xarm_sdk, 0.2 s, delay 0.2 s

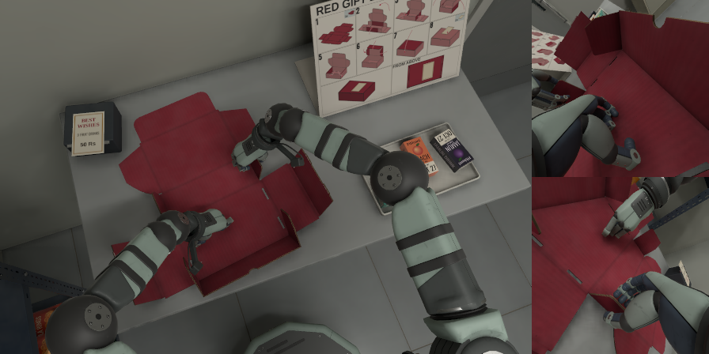R 616 -114 51, 9 -20 -98, 10 98 -19, 25, tips 12 20 104, 18 58 105, 3 58 105, -10 59 103. L 505 49 4, -3 16 -99, -19 97 17, 27, tips 13 -12 91, 13 -67 91, 5 -37 63, -9 -34 55. Base. Camera 239 54 1038, 31 -17 -93, -44 -90 2
right.set_servo_cartesian([616.0, -114.5, 50.7, -168.9, 6.2, 175.6])
right.set_gripper_position(269)
right.move_thumb(12.5, 20.2, 104.4)
right.move_index(17.8, 58.3, 104.8)
right.move_middle(3.4, 58.2, 105.0)
right.move_ring(-10.2, 59.5, 102.5)
left.set_servo_cartesian([504.8, 48.8, 4.1, 170.4, 0.0, -169.0])
left.set_gripper_position(284)
left.move_thumb(13.1, -12.1, 90.8)
left.move_index(13.2, -66.5, 90.5)
left.move_middle(5.3, -36.7, 62.5)
left.move_ring(-8.6, -34.0, 55.3)
base.move(0.0, 0.0, 0.0)

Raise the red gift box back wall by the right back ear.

right.set_servo_cartesian([617.3, -114.7, 49.9, -168.9, 6.2, 175.5])
right.set_gripper_position(232)
right.move_thumb(12.5, 23.2, 104.4)
right.move_index(17.8, 56.3, 104.8)
right.move_middle(3.4, 55.2, 105.0)
right.move_ring(-10.2, 55.5, 102.5)
left.set_servo_cartesian([502.6, 55.1, -9.1, 168.3, -0.3, -168.8])
left.set_gripper_position(340)
left.move_thumb(13.1, -11.3, 90.8)
left.move_index(11.2, -76.8, 96.0)
left.move_middle(5.3, -36.7, 62.9)
left.move_ring(-8.6, -34.0, 55.4)
